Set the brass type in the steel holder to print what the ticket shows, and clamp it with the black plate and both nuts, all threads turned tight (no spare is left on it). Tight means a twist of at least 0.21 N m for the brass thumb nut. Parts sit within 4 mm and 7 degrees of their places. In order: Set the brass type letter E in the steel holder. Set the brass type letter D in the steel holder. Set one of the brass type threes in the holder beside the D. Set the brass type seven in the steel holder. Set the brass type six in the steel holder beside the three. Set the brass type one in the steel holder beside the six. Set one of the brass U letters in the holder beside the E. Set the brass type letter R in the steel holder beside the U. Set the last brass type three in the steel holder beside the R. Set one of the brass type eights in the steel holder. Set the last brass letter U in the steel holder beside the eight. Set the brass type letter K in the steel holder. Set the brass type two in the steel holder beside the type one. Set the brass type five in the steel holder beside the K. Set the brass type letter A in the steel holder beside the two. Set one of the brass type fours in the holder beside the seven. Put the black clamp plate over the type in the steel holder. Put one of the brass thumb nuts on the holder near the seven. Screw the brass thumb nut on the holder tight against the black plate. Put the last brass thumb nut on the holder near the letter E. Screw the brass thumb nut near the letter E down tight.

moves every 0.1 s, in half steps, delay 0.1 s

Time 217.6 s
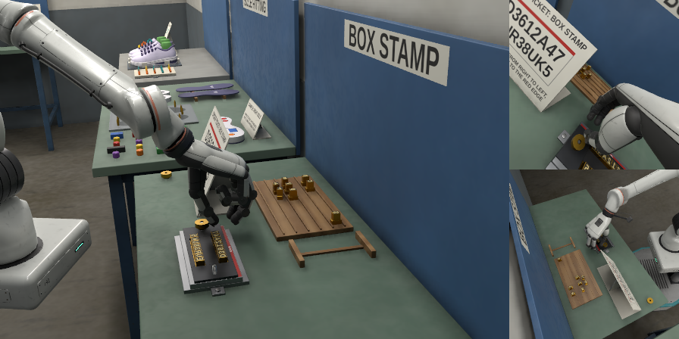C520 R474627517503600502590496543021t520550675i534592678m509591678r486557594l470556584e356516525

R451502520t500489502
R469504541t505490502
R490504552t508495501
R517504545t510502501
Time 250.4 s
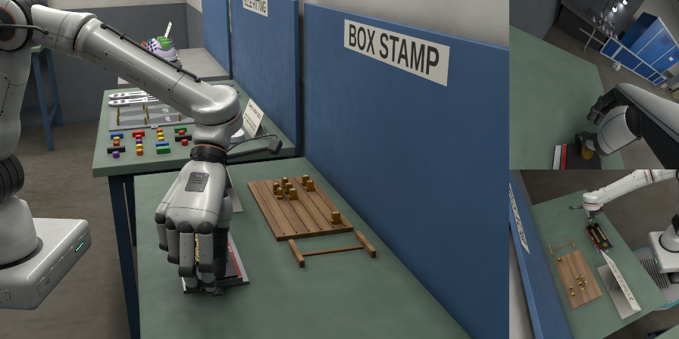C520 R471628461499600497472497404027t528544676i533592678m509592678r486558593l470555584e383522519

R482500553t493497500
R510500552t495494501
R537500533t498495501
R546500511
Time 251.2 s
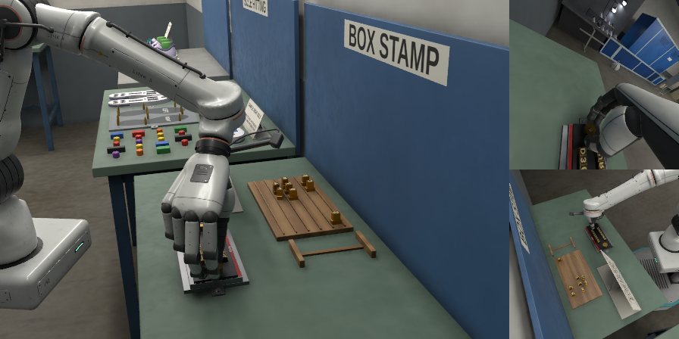C520 R474628472499600497472497404033t519538677i533592678m509592678r486558593l470555584e386523521

Rt504503499
Rt503504499
Rt502505499
hold
R500500500t501505499
R500502504t501506499
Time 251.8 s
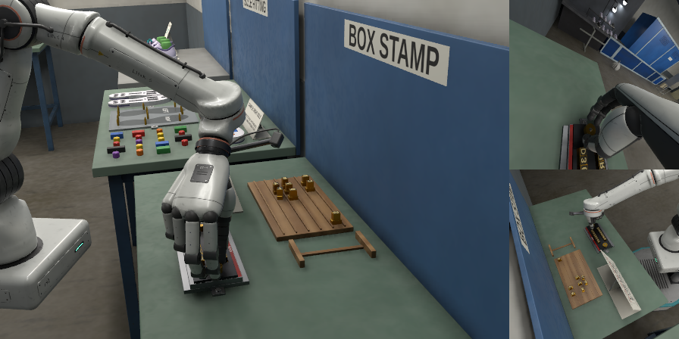C520 R474628472499600497472497404032t522539677i533592678m509592678r486558593l470555584e386523521

R500504508t499501500i500495500m500495500
Rt499499500
Ri500495500m500494500
Ri500495500m500494500
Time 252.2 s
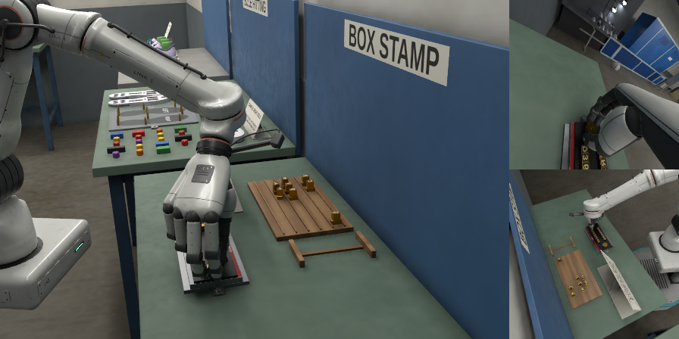C520 R475629472499600497472497404025t522541676i533588678m509588678r486558593l470555584e387523521

Ri500495500m500499500
Ri500494499
Rt500509498m499494497r500500499
Rt501521495i498491496m499488495r500500496l501501497
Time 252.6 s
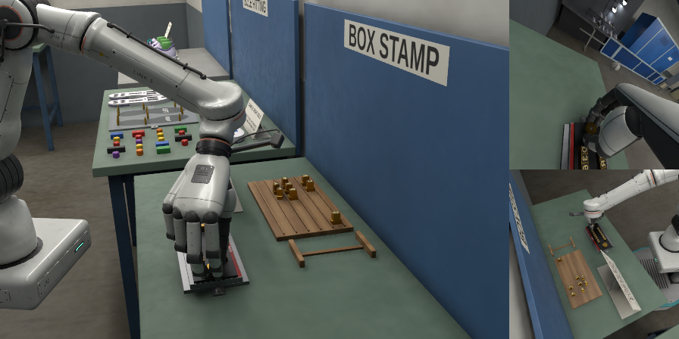C520 R475629472499600497472497404023t522541676i534584678m509586678r486558593l470555584e386523521

Rt502531490i497485494m499483493l501501496
Rm499484493r500500496
Rt502529490i497484494m499482492r499500496l501501496
Rr499500496
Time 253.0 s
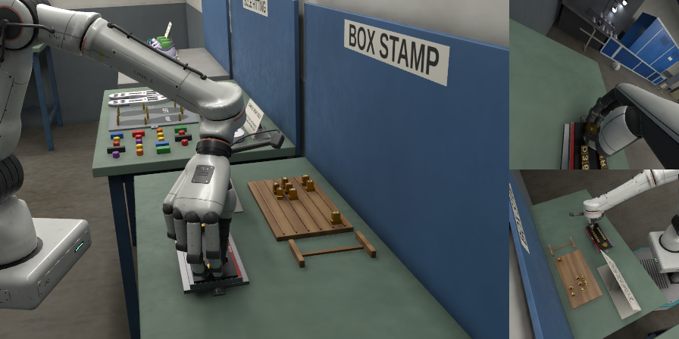C520 R475629472499600497472497404019t523544676i534583678m509585678r486558588l470557580e387523521

R498498502500508500500r500501496l501501497
R498498502500526500500r500501496l500501497
R498498500500550500500
R500498500500576500500r500501496l500501497
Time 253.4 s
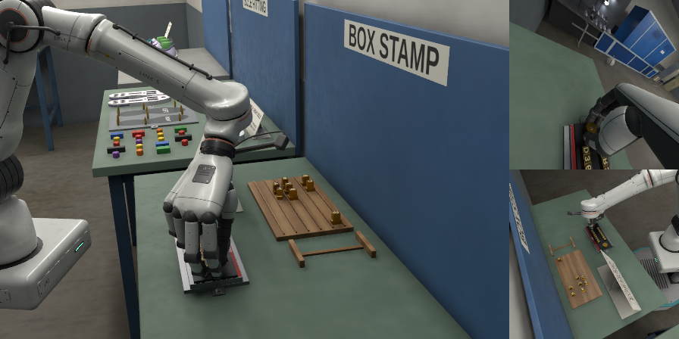C520 R475629472499600497454497411019t522544676i533583678m509585678r486558583l470558575e392526520

R500498500500592500500
R498498500500598500500r499501497l500501497
R498498500502600500500
R498498500502600500500r499502498
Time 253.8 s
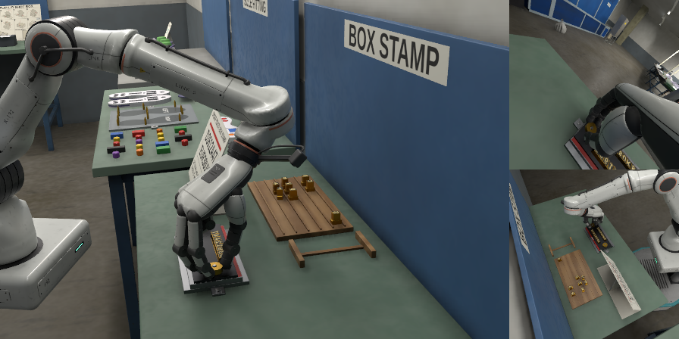C520 R475629472497600498411497455019t522544676i533583678m509585678r486559580l469559573e405535516

R498498500502600500500
R498498500502598498500
R498498500502596498500
R498498500502592498500
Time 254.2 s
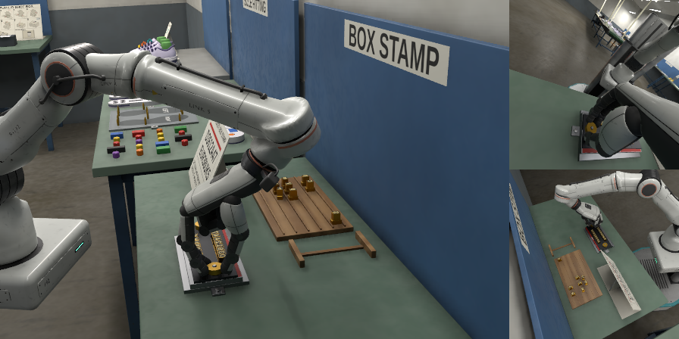C520 R475629472497600500407497536019t522544676i533583678m509585678r485560579l469559572e414548502

R498498500502582498500
R498498500502560498500
R500498500502538498500
hold
